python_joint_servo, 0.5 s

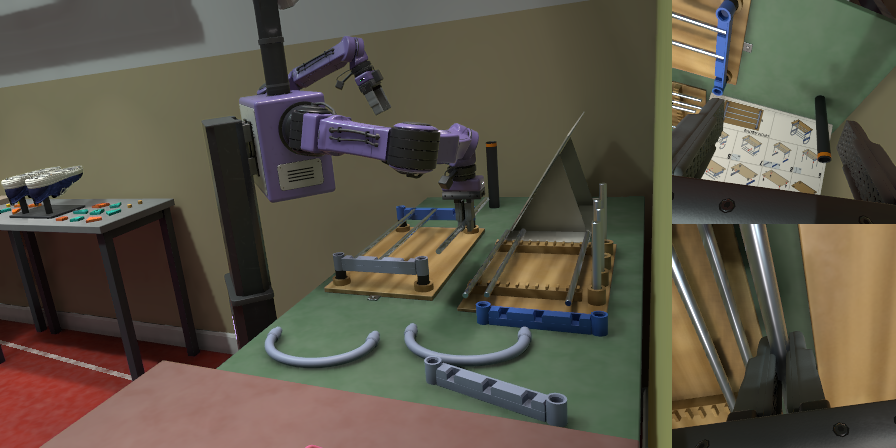R joints 77 68 90 121 -70 -100 37, 424 -256 105, 0 -1 -100, -74 68 -1, 11. L joints 149 81 60 125 -38 -104 43, 424 276 372, 32 -22 -92, 56 83 0, 94. Torso joints 829. Base. Camera -214 -1535 543, 23 94 -27, 96 -27 -12
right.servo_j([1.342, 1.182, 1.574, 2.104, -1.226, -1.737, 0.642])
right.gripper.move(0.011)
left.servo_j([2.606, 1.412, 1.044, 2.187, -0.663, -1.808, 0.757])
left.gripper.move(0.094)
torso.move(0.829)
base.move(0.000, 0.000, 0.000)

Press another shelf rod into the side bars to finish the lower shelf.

right.servo_j([1.330, 0.926, 1.501, 2.177, -1.305, -1.740, 0.981])
right.gripper.move(0.000)
left.servo_j([2.607, 1.412, 1.045, 2.188, -0.662, -1.809, 0.759])
